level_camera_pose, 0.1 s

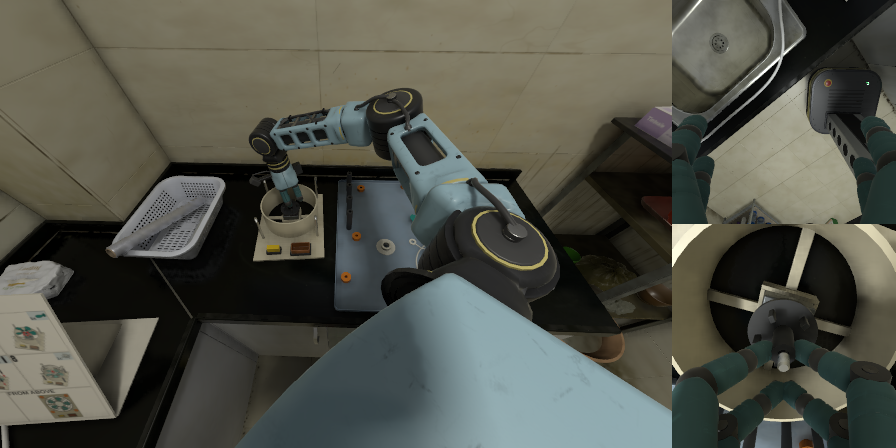R -132 513 511, 14 99 5, -34 0 94, 11, tips 19 -14 130, 19 13 130, -19 4 130, -19 -5 130. L -395 269 -247, 0 100 0, 67 0 74, 112, tips 19 66 131, 19 -66 131, -19 -66 131, -19 66 131. Base. Head -48 51. Camera 599, 0 78 62, 100 0 0
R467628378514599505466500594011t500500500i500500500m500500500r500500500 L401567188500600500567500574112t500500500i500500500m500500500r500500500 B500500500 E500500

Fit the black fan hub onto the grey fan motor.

R467628378514599505466500594000t500522489i500467478m500469476r500532477
